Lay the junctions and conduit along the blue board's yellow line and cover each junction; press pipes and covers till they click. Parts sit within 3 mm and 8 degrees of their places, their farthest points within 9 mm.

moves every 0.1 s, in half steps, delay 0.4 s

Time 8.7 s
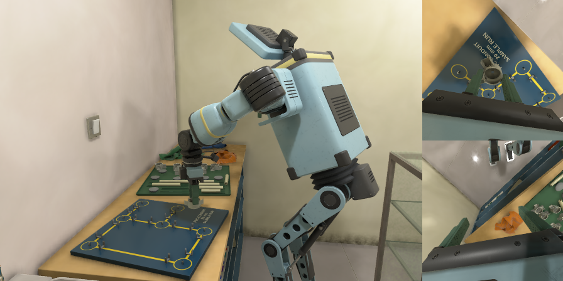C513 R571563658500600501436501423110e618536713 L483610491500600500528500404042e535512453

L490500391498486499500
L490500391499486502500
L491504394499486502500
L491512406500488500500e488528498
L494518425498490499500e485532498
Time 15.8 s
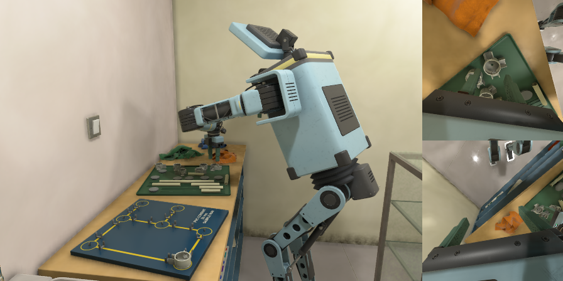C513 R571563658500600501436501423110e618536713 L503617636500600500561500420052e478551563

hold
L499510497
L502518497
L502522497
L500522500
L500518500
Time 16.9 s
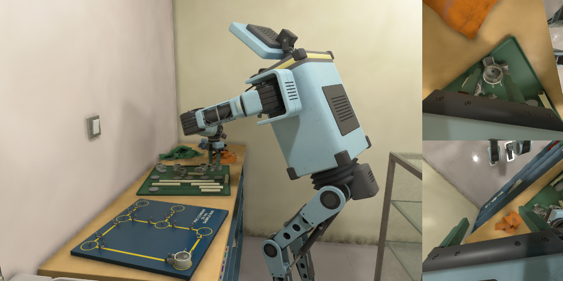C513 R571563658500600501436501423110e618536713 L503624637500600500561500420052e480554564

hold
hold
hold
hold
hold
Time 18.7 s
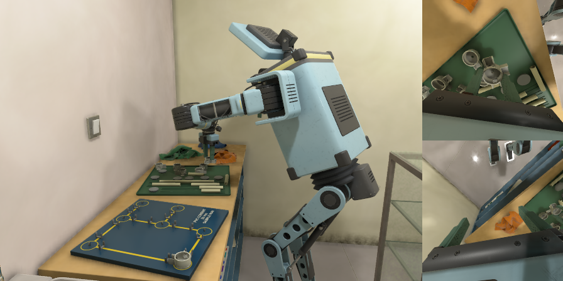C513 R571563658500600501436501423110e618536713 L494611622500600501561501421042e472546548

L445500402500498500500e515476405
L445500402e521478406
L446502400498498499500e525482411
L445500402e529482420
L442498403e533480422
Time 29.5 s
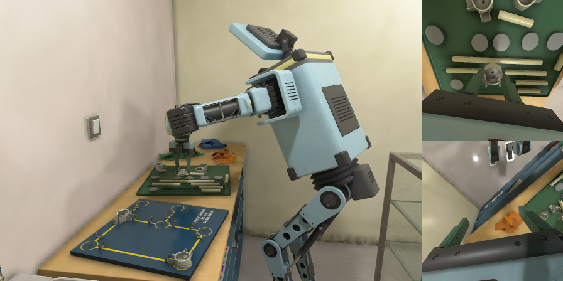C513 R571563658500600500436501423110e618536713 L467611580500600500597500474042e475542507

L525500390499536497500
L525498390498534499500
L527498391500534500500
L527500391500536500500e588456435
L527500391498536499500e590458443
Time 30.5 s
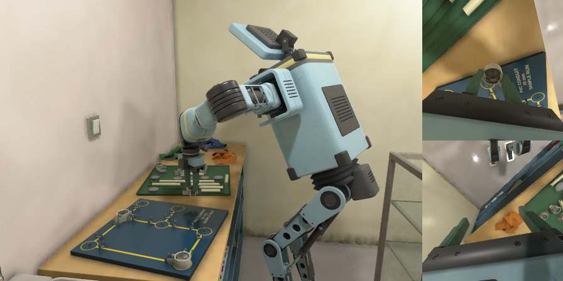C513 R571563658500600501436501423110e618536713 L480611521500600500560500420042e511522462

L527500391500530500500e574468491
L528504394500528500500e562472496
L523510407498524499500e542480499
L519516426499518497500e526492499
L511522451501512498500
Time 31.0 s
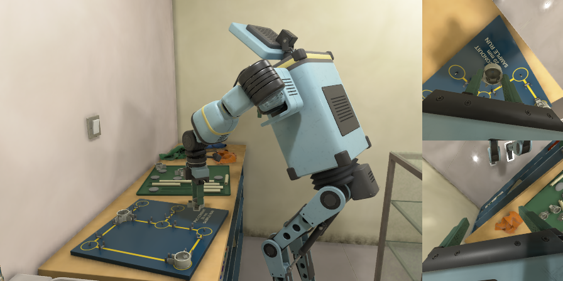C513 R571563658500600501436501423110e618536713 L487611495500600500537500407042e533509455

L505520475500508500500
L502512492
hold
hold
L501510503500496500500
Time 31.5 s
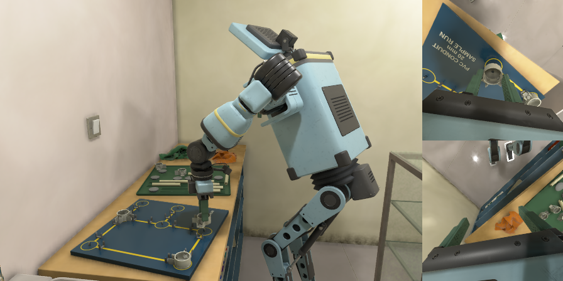C513 R571563658500600501436501423110e618536713 L492615472500600500518500402042e544505454

L501518503500494500500
L499522502500494500500
L499522502
L500518500
L500512500
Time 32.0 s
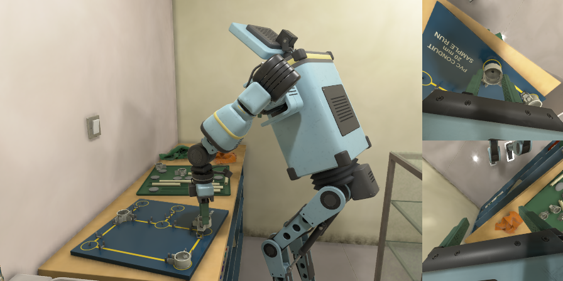C513 R571563658500600501436501423110e618536713 L492617471500600500518500402042e543506454

L500506500
hold
hold
hold
L500500500500500500510
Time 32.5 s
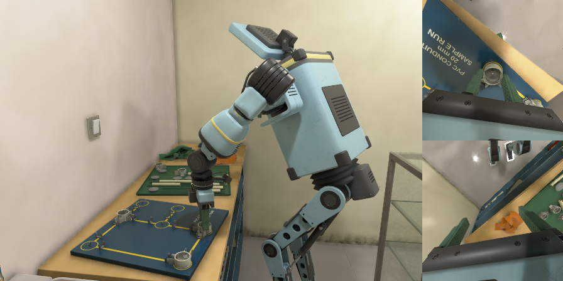C513 R571563658500600501436501423110e618536713 L492622472500600500521500402042e540508454

hold
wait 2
L500494500
L500480500
L499468513500498500500e519488499
L499462538500494500500e516490500
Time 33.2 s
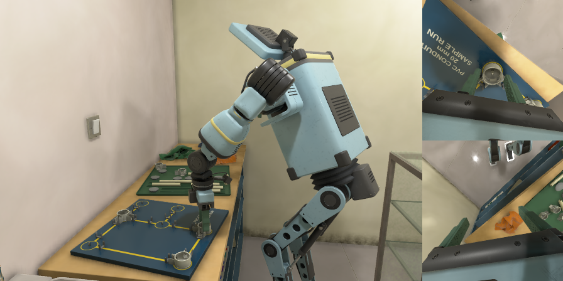C513 R571563658500600501436501423110e618536713 L492622472500600500521500402052e539508454

L497468567500490500500
L497482590500486500500
L495492605500484500500e461520501
L496498608500482500500e451532502
L496500608499480502500e440538505
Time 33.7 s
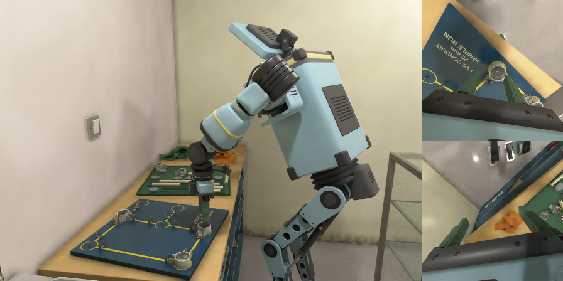C513 R571563658500600501436501423110e618536713 L492615477500600500524500403052e542506454

L496502608500480500500e426542513
L493502609502480501500e420546519
L493502609502480501500e415552528
L495500610500478500500
L496500608500478500500
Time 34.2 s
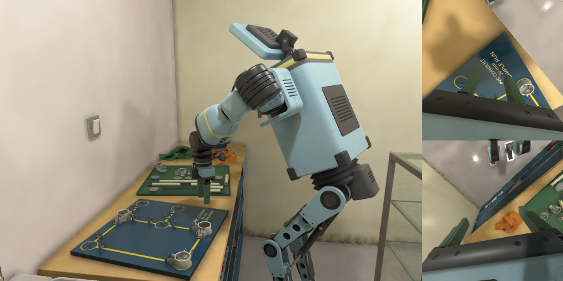C513 R571563658500600501436501423110e618536713 L492613505500600499539499408052e531512455

L496500608502478501500
L496500608502476501500
L496502608500476500500
L496502608500478500500
L496500608500478500500
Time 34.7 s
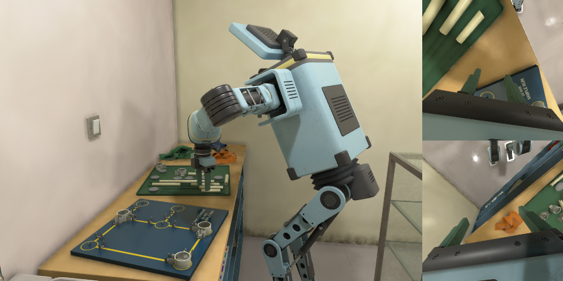C513 R571563658500600501436501423110e618536713 L491613534500600500556500417052e507525464

L497500611502476501500
L498500609502476501500e443526608
L497500606500478500500
L494500607499480502500
L496502608500480500500
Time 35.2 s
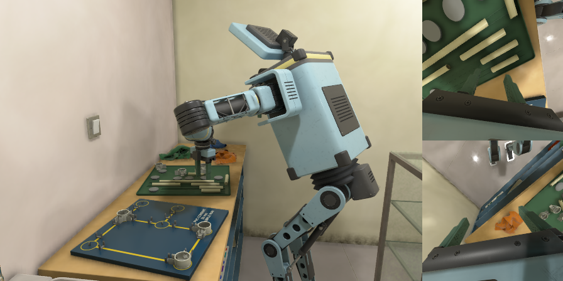C513 R571563658500600501436501423110e618536713 L490613563500600500572499431052e484537486

L498500609502478501500
L497500606502478501500
L496500608502480501500
L496500608502482501500
L496502608502482501500e508506603
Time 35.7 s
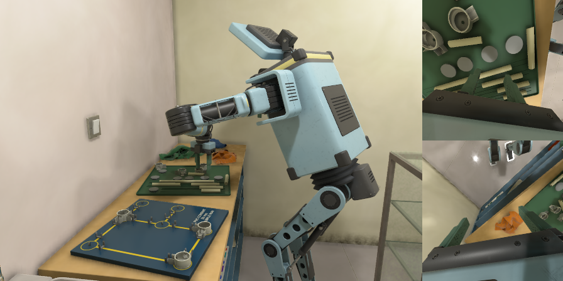C513 R571563658500600501436501423110e618536713 L489613590500600499583499445052e473544516

L497504606500484500500
L498510598500486500500
L497516583502488501500
L497520558502490501500
L498522531
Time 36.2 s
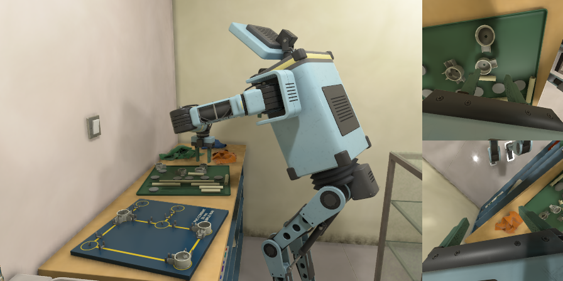C513 R571563658500600501436501423110e618536713 L489614622500600500593499463052e472548544

L499518513501498503500
hold
hold
hold
hold
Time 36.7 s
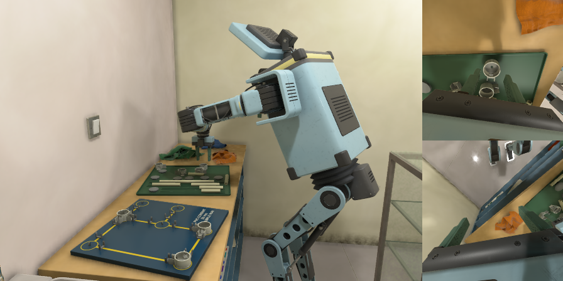C513 R571563658500600501436501423110e618536713 L489618638501600500596499471052e478551562

L498508499
L497516498
L498522499
L499522502
L500518500
L500512500
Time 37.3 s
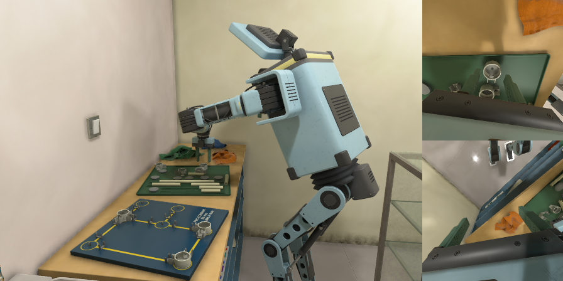C513 R571563658500600501436501423110e618536713 L488620638500600500596500471052e478552563

L500506500
hold
L500500500501500498479
hold
hold
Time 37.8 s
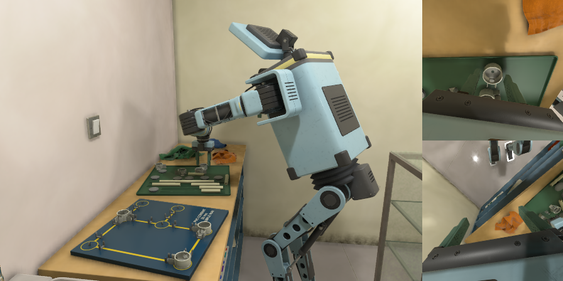C513 R571563658500600501436501423110e618536713 L488624638500600500596500471052e479554563

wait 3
L500490500
L500480500
L500468500
L498462495
L495454472
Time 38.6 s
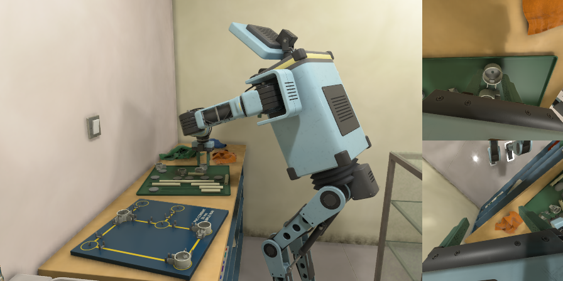C513 R571563658500600501436501423110e618536713 L488624638500600500596500471042e479554563

L490452444498502499500
L486466416
L483482396500504500500
L482494389500504500500
L482498389498504499500
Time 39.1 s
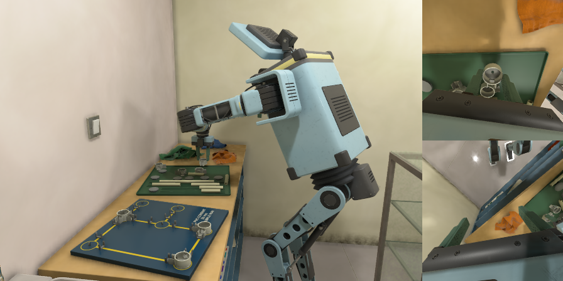C513 R571563658500600501436501423110e618536713 L488617637500600501596500471042e477550560

L481502388498504499500e498482391
L481502388498506499500
L482500389
L483500387500504500500
L482500389500506500500
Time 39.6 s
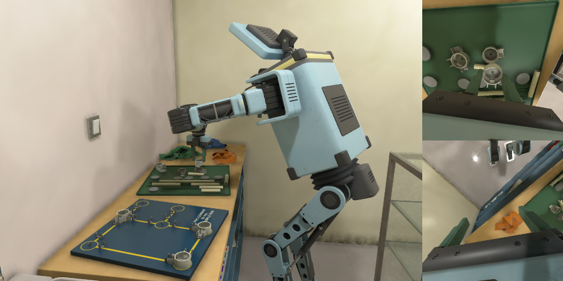C513 R571563658500600501436501423110e618536713 L484611613500600501595500469042e471546533

L482500389498506499500
L482500389498504499500
L482500389498504499500
L481498388500504500500
L481498388500504500500
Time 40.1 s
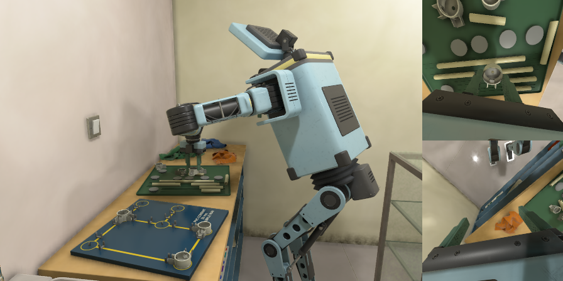C513 R571563658500600501436501423110e618536713 L478611579500600501593500464042e476541503

L482500389500504500500
L482500389498504499500
L482502389498504499500
L482504391500504500500e564472451
L486510403500504500500e556480463
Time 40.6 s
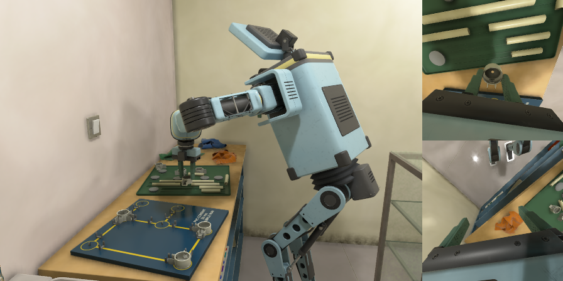C513 R571563658500600501436501423110e618536713 L473611549500600500592500460042e491532478

L487516421e539486476
L492520449498502499500
L496520475
L499512490
L499504497
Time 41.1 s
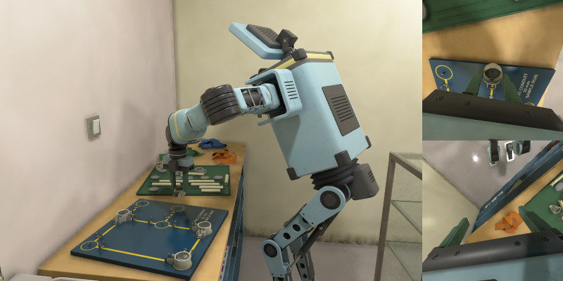C513 R571563658500600501436501423110e618536713 L468612521500600500590500456042e508524463

hold
hold
L502508501
L502518501
L500522500500498500500
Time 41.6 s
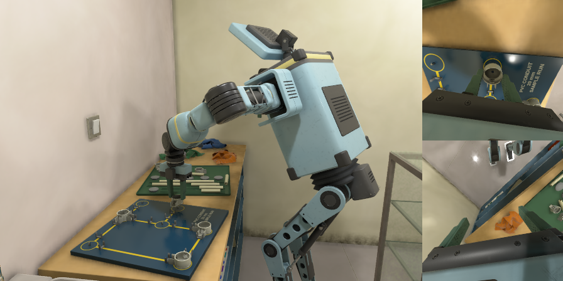C513 R571563658500600501436501423110e618536713 L466616513500600500590500456042e510523462

L500522500
L500518500
L500512500
L500506500
hold
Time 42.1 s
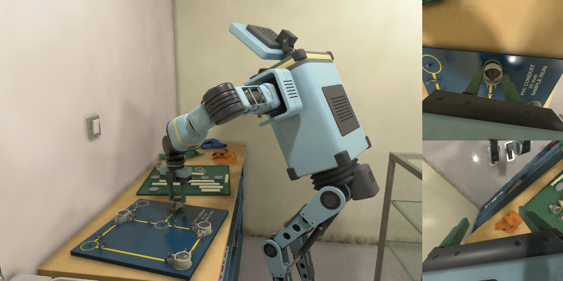C513 R571563658500600501436501423110e618536713 L466619513500600500590499456042e509524463

hold
L500500500500500500510
hold
hold
hold
L500492500
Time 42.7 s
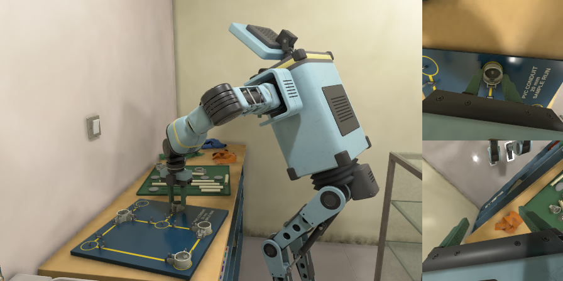C513 R571563658500600501436501423110e618536713 L467622514500600500590500456042e507524464

L500480500
L499470513500498500500
L497464537500494500500
L495470566500488500500
L494482591500482500500
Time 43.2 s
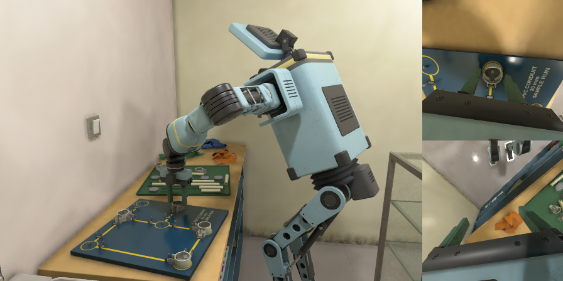C513 R571563658500600501436501423110e618536713 L467620514500600500590500456052e508524463

L495494603500480500500
L493498606500478500500
L493500606502478501500
L494500604501476503500
L494502604499476502500e439526576
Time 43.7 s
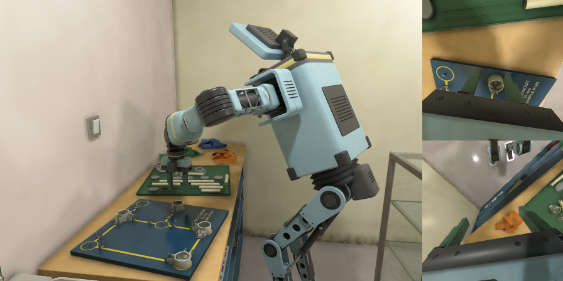C513 R571563658500600501436501423110e618536713 L466613529500600500594500466052e503526467

L493500606500476500500
L491500605500474500500
L494502604500474500500
L495500605502476501500
L494500604502476501500
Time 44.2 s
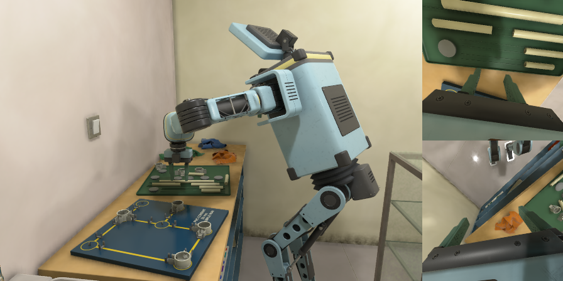C513 R571563658500600501436501423110e618536713 L465613555500600500599500485052e486535484

L493500606500476500500
L494500604499476502500
L494502604501478503500
L494504604502480501500e491510601
L495510594500482500500
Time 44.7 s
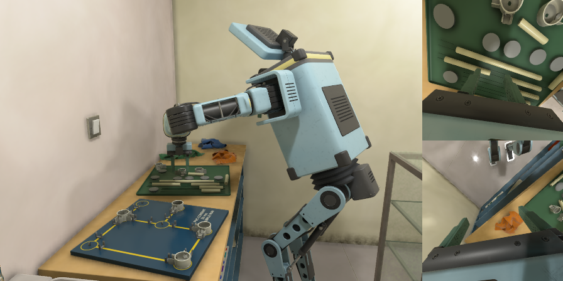C513 R571563658500600501436501423110e618536713 L463613586501600500599499510052e474541508

L496516580500484500500
L496522555502490501500
L497522530502494501500
L499516511
hold
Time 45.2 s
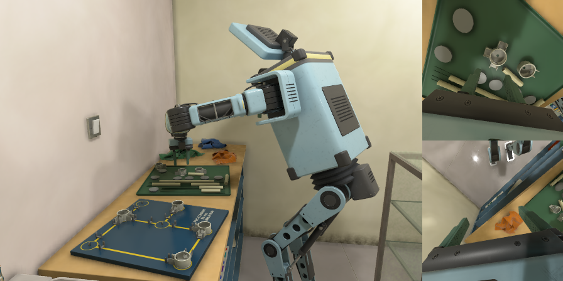C513 R571563658500600501436501423110e618536713 L462614611501600500596500528052e471545535

hold
hold
L500508500
L500516500
L500522500
L500522500
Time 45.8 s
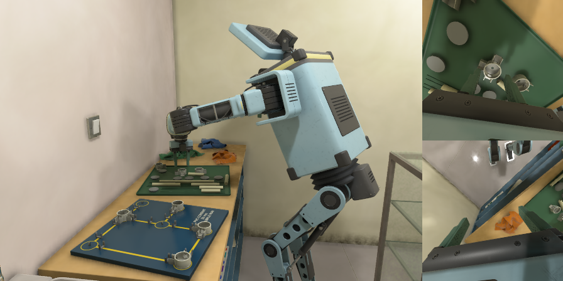C513 R571563658500600501436501423110e618536713 L461619619500600500594500533052e472548544

L500518500
L500512500
L500508500
hold
hold
